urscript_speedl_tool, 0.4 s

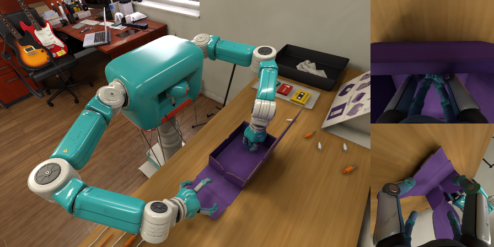R 19 604 235, 54 65 54, 45 -76 46, 90, tips 0 -49 124, 54 0 123, 0 55 123, -54 0 123. L 245 657 454, -1 100 -3, 100 1 -1, 0, tips 0 4 122, 6 0 122, 0 -4 123, -6 0 123. Base. Camera 672, -4 73 68, 100 6 0

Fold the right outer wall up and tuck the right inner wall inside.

speedl(in_tool([0.001, -0.017, 0.008, 0.00, 0.00, 0.00]), a=5) # right
rq_move(62) # right
set_thumb([0.000, 0.004, 0.001]) # right
set_index([0.000, 0.000, 0.000]) # right
set_middle([0.000, 0.000, 0.000]) # right
set_ring([0.000, 0.000, 0.000]) # right
speedl(in_tool([0.000, 0.000, 0.000, 0.00, 0.00, 0.00]), a=5) # left
rq_move(255) # left
set_thumb([0.000, 0.000, 0.000]) # left
set_index([0.000, 0.000, 0.000]) # left
set_middle([0.000, 0.000, 0.000]) # left
set_ring([0.000, 0.000, 0.000]) # left
set_base([0.000, 0.000, 0.000])
